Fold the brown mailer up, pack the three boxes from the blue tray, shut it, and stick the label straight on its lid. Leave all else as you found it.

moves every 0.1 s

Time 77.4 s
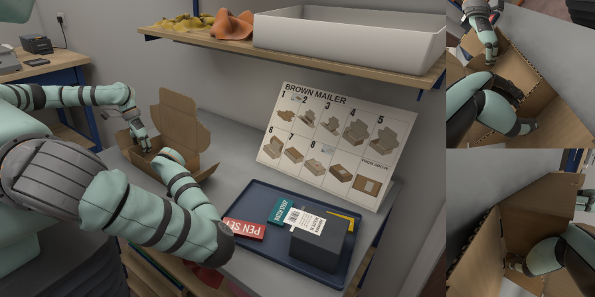C531 R468645452557565550428511568000t513533605i518543606m502542604e494617351 L424638480490599510424486563027t513480605i518441605m503441606e341590483

L499461498t500500499i500501500m500500499
L496464510497501498500t500505500i500496500m500496500
L491471525493502494500t500506500i500494500m500493500
L487475535492503492500i500494500m500494500
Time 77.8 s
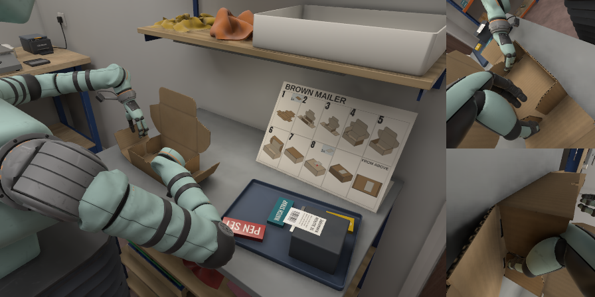C531 R468645452557565551428511568000t513533605i518543606m502542604e494617351 L421624487496600504424495565036t513485604i518436605m503436605e338582485

L485477538492503491500t500509500i500491500m500491500
L483485533493502492500t500512500i500488500m500488500
L478497527495501494500t500516500i500484500m500484500
L476504523496501496500t500515500i500485500m500483500
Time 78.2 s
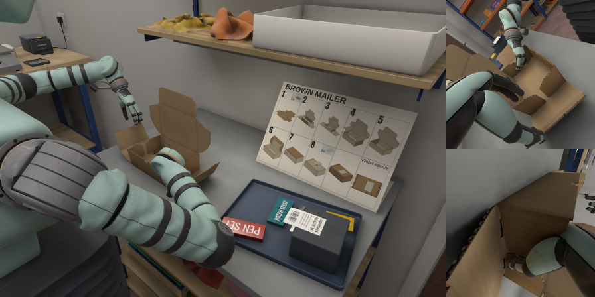C531 R468645452557565551428511568000t513533604i518543606m502542604e494617351 L414619500507600495426509567058t513496605i518425606m503425606e333581484

L475505522496500496500t500515499i500486499m500486500
L475506522496500496500
L475506522496500496500
L480509517495500496500
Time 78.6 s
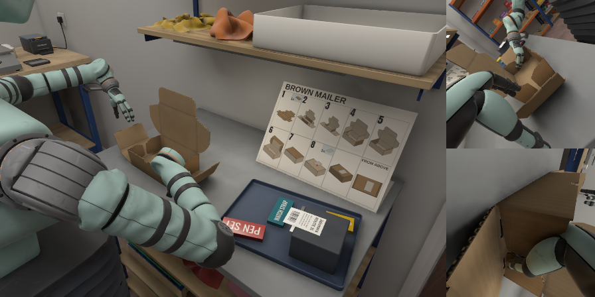C531 R468645452557565551428511568000t513533604i518543606m502542604e494617351 L403622510514598488427518566081t512510604i518412605m503411606e330583483

L488514511494500494500
L494513505496500495500
L499505500499500498500
hold
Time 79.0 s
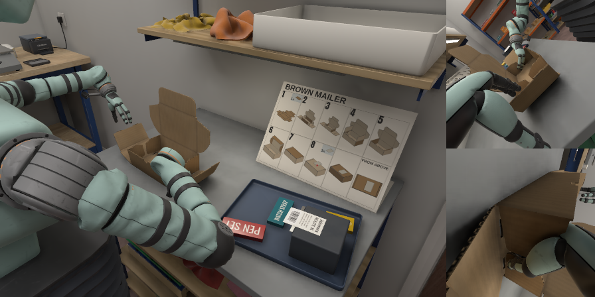C531 R468645452557565551428511568000t513533604i518543606m502542604e494617351 L400627513521596482429528565081t513510603i518412605m503411606e331586482

hold
L500499499
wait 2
L502498499
hold
